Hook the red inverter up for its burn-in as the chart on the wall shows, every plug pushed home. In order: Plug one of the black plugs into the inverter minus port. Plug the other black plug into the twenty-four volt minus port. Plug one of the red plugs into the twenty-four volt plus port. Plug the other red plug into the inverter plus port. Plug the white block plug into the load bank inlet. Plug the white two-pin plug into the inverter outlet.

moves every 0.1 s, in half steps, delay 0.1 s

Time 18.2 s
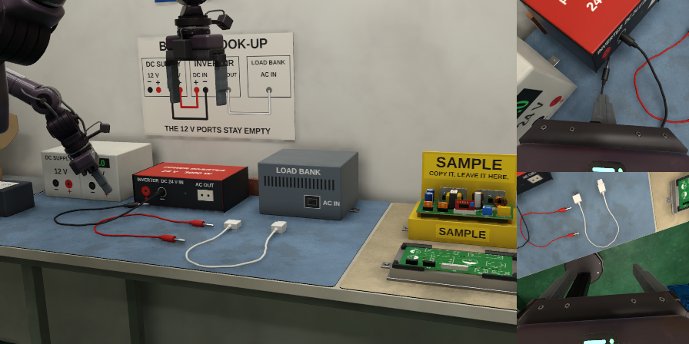C513 R470531549500600500581500442110e457441476 L394602655544589513521505402005e303498629

L503522502495514504500
L502520501496510502500
L503520500
L503520500
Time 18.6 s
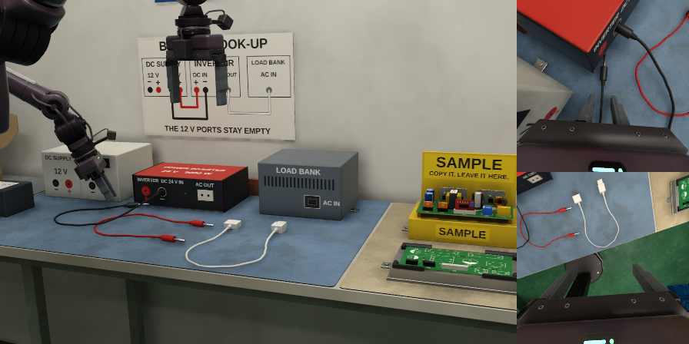C513 R470531549500600500581500442110e457441476 L396608656542591504509500400028e309500630

L503520500
L503518500
L501512498
hold
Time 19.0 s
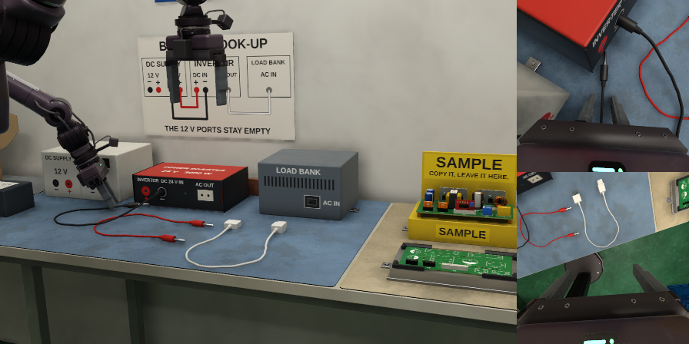C513 R470531549500600500581500442110e457441476 L396613656542591503509500400028e311503629

hold
L500498497500500500472
L498498499
hold
hold
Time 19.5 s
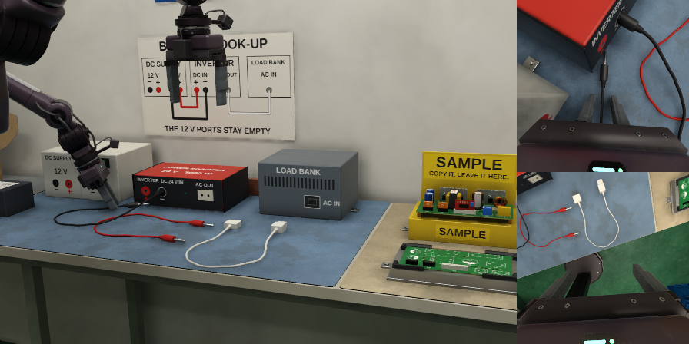C513 R470531549500600500581500442110e457441476 L397613656542591503509500400028e312504629

hold
hold
hold
hold
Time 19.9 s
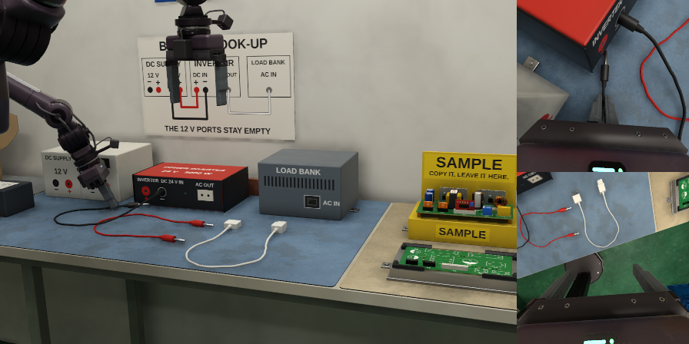C513 R470531549500600500581500442110e457441476 L397613656542591503509500400004e312504629

L482486490
L468474483502498501500
L459476481502488501500
L457484482500478500500
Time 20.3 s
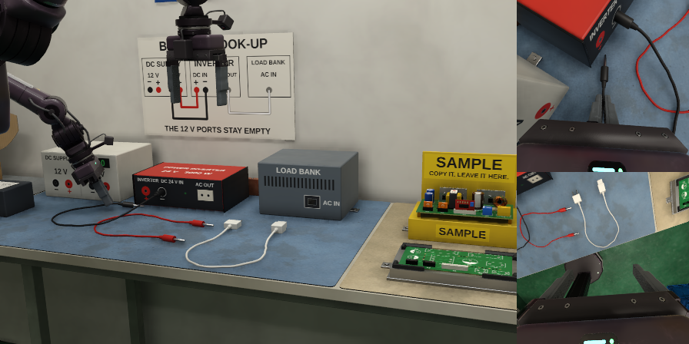C513 R470531549500600500581500442110e457441476 L392610654542591505511501401004e307502629

L460492484500472500500
L465498488500468500500
L465502488500466500500
L465500488500466500500
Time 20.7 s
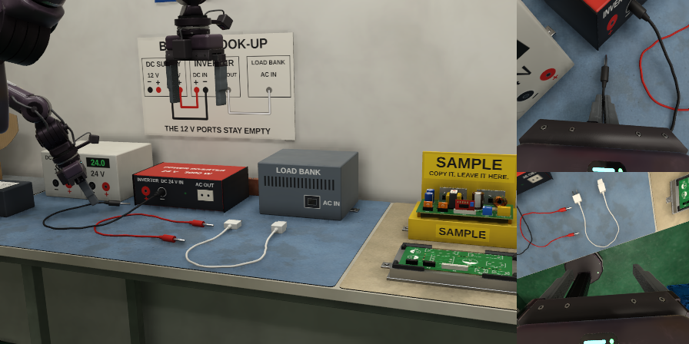C513 R470531549500600500581500442110e457441476 L384609651539591514533501406004e297501628

L464500485500466500500
L464500485500466500500e483498496
L463500486500466500500
L465500488500466500500
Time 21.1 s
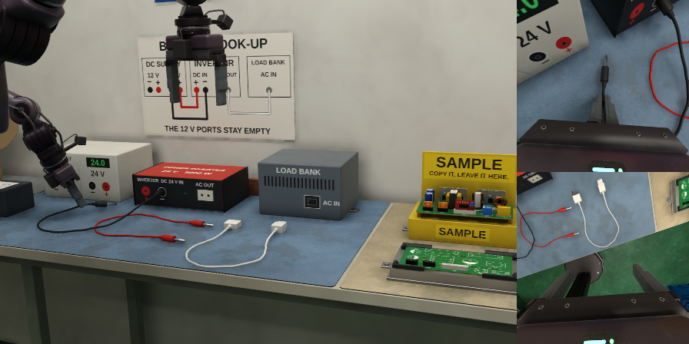C513 R470531549500600500581500442110e457441476 L376609648535591524556500417004e291501626

L466502486500466500500
L468504487501470498500
L475512490500480500500
L485518494500488500526
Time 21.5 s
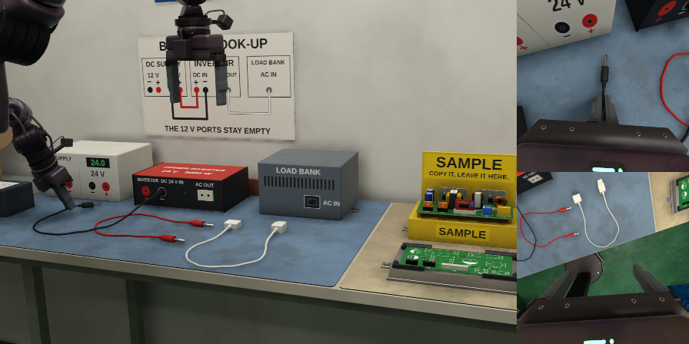C513 R470531549500600500581500442110e457441476 L370610646529591531573500432004e287502625

L495512497500494500500
hold
hold
L498498499
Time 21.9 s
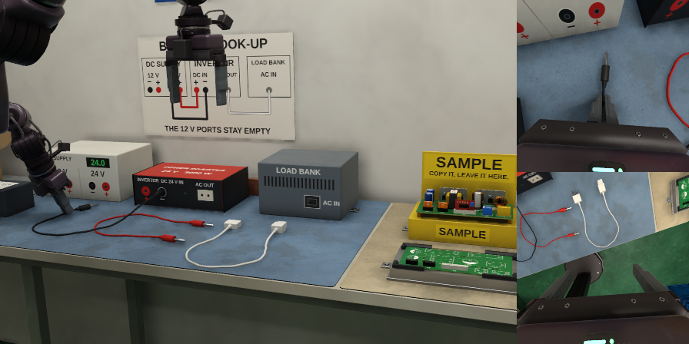C513 R470531549500600500581500442110e457441476 L368612645527591532577500436011e287503625

hold
L498494499502500501514
L500470500
L503444502501500498500
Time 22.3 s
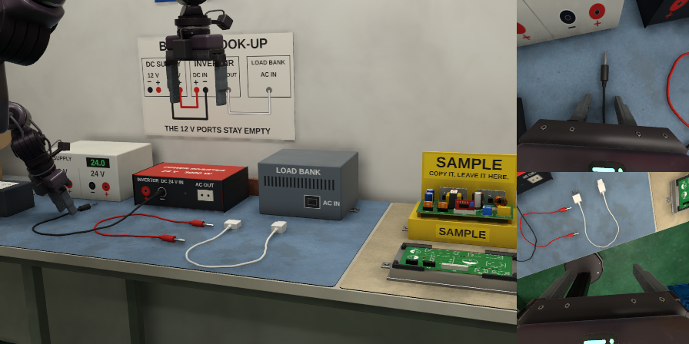C513 R470531549500600500581500442110e457441476 L368611645526591533577501436044e287503625

L508440510506500495500
L515452518510498492500
L513470516507498493500
L508484510506498495500
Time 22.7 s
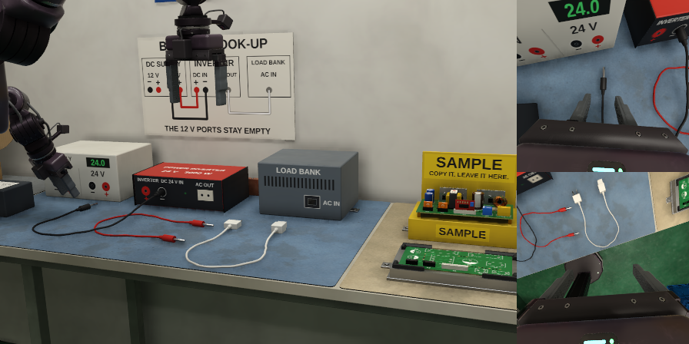C513 R469531549500600500581500442110e457441476 L370600648530588538577501437044e283500623

L502492504
L501498498
hold
hold
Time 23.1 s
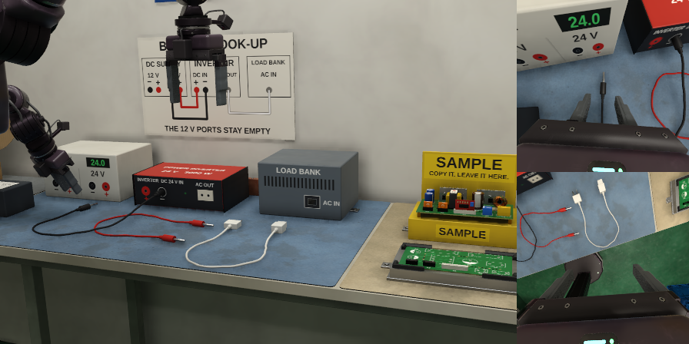C513 R470531549500600500581500442110e457441476 L371599649531586539578501437044e282499623

hold
L507518507
L516534519498498499500
L518538520498496499500e541512514
L516536516500496500500
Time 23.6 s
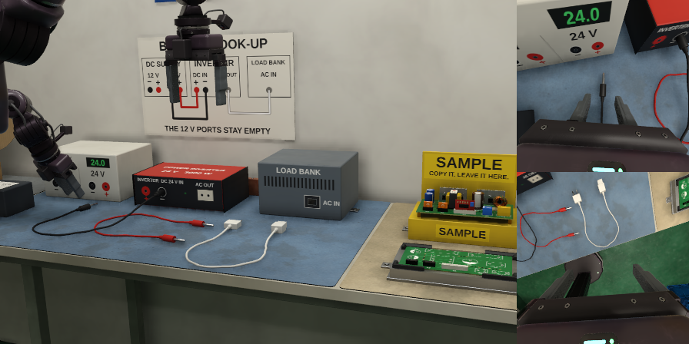C513 R469531549500600500581500442110e457441476 L372602651531587539578501438044e286501624

L512528511
L505524506
L504520505
L500520503
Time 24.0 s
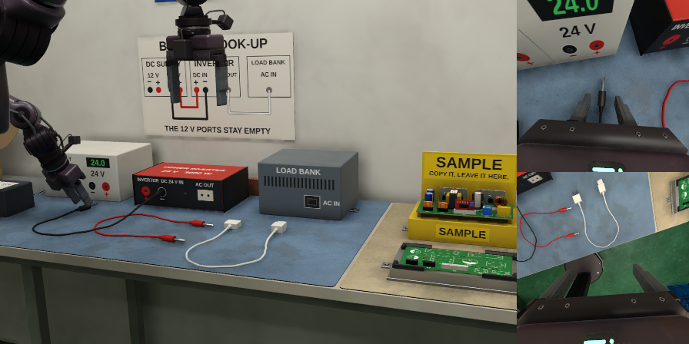C513 R470531549500600500581500442110e457441476 L376609654530587540579500439044e292504626

L502512501
hold
hold
L500498497500500500460
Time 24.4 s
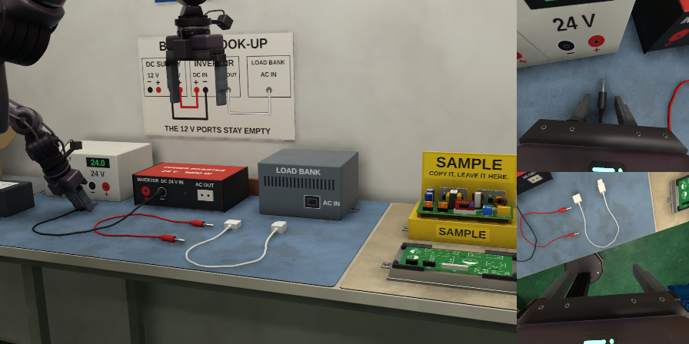C513 R470531549500600500581500442110e457441476 L376613655530587540579500439044e294505626

L498498499500500500460
L498498499500500500460
hold
L498498499500500500463
hold
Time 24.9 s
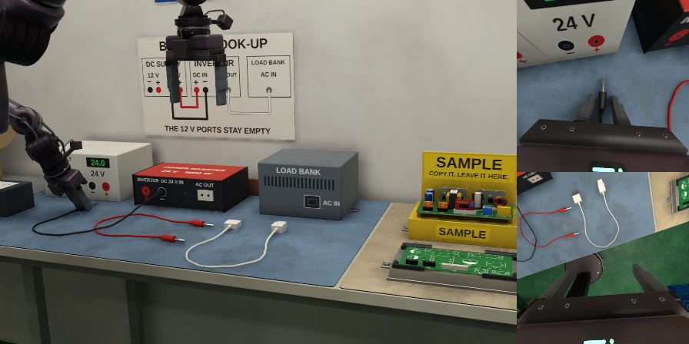C513 R470531549500600500581500442110e457441476 L376613655530587539579500439023e294505626

hold
hold
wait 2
L497472500501492498500
L494448505501486498500
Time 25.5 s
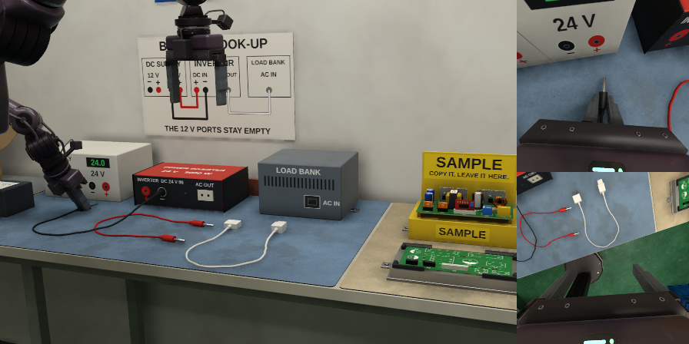C513 R470531549500600500581500442110e457441476 L376612655530587540580500440014e294505626

L484450516500480500500
L473466528500474500500
L473482532500474500500
L475492532500476500500
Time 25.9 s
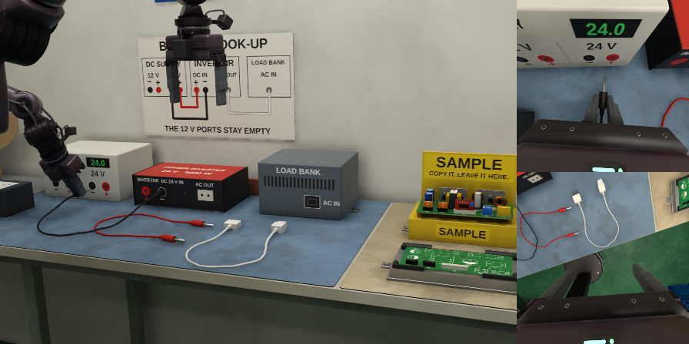C513 R470531549500600500581500442110e457441476 L372603660524586544589499454014e290502626

L483500520500484500500
L492504511502492501500
L497504505502496501500
hold
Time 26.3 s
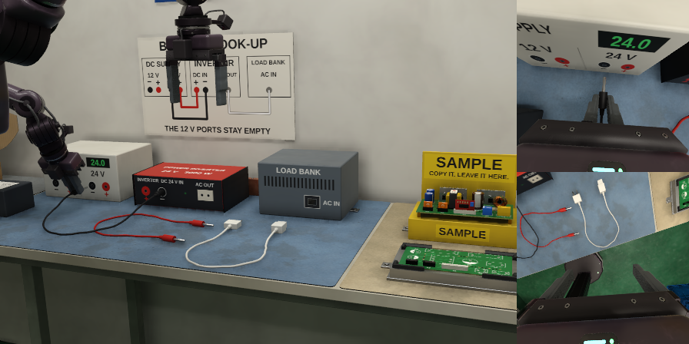C513 R470531549500600500581500442110e457441476 L369603664518586547593500464014e290503626

hold
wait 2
L504498512
L509498526497500500500
L509498529
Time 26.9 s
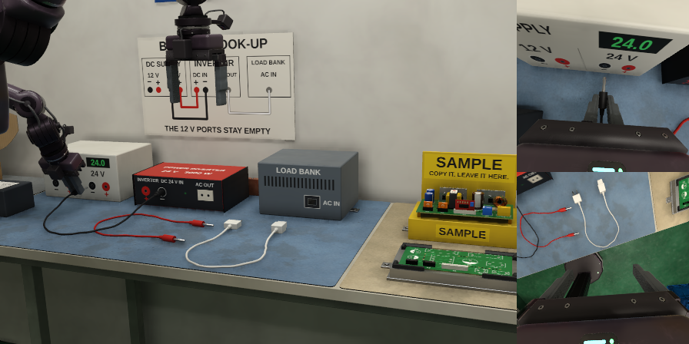C513 R470531549500600500581500442110e457441476 L369604666518586547593500464014e291503626

L509498526
L508498523
L508498523e523496506
L508498523
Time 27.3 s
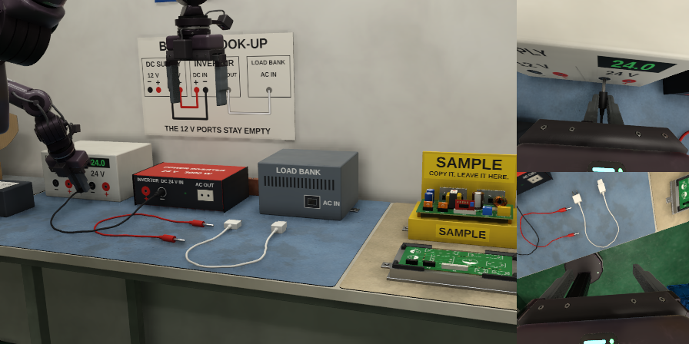C513 R470531549500600500581500442110e457441476 L372604672518587546593500464014e295503627

L510494527
L513496534
L511496532
L512496535504500498500
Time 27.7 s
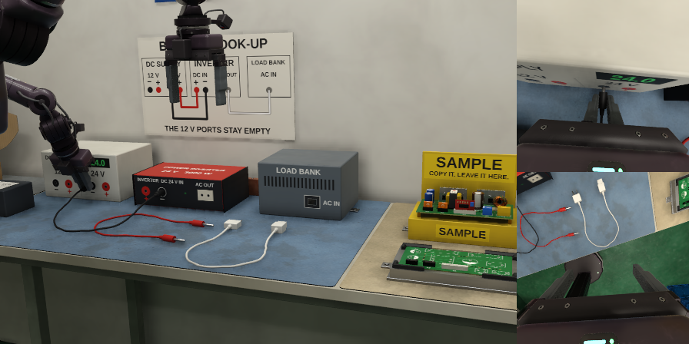C513 R469531549500600500581500442110e457441476 L373604675517588544593500464014e298503628

L511498530
L508496520
L506496519
hold
